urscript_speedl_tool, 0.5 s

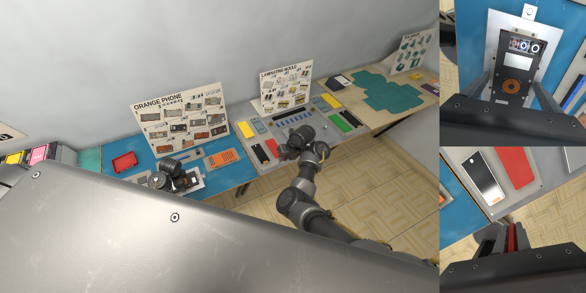R 329 701 343, 0 100 0, 99 0 11, 16. L -211 806 255, 0 100 0, -38 0 92, 94. Base. Camera 841, 0 86 51, 100 0 0

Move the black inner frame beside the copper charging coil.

speedl(in_tool([0.000, 0.000, 0.000, 0.00, 0.00, 0.00]), a=5) # right
rq_move(254) # right
speedl(in_tool([0.000, 0.001, 0.012, 0.00, 0.01, 0.00]), a=5) # left
rq_move(95) # left
set_base([0.000, 0.000, 0.000])
